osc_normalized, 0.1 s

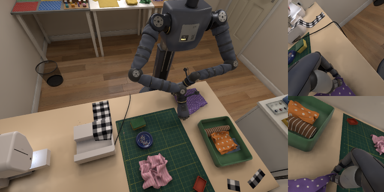R 527 -95 785, 4 21 -98, 98 -20 0, 0, tips 12 40 125, 17 51 126, 6 45 63, -10 43 56, -22 42 51. L 306 -87 785, -3 1 -100, 3 100 1, 0, tips 14 -39 125, 16 -52 126, 7 -45 63, -10 -43 56, -22 -42 51. Base. Camera 874 -573 1677, -54 23 -81, 28 96 8

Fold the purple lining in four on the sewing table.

[-0.001, -0.016, -0.019, 0.000, 0.000, 0.000, 1.00, 0.000, 0.000, 0.000, 0.000, 0.000, 0.000, 0.000, 0.000, 0.000, 0.000, 0.000, 0.000, 0.000, 0.000, 0.000, -0.001, -0.012, -0.017, 0.000, 0.000, 0.000, 1.00, 0.000, 0.000, 0.000, 0.000, 0.000, 0.000, 0.000, 0.000, 0.000, 0.000, 0.000, 0.000, 0.000, 0.000, 0.000, 0.000, 0.000, 0.000]
